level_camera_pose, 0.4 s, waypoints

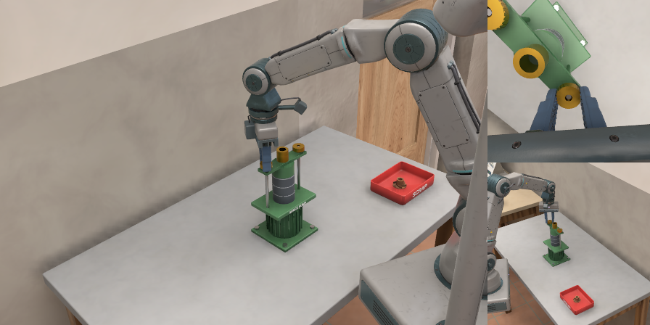R 13 696 1162, 0 100 0, 14 0 -99, 27. Camera 1719, -3 51 86, 100 6 0
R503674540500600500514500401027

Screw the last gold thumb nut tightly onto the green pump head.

R503674541500600500512500401042
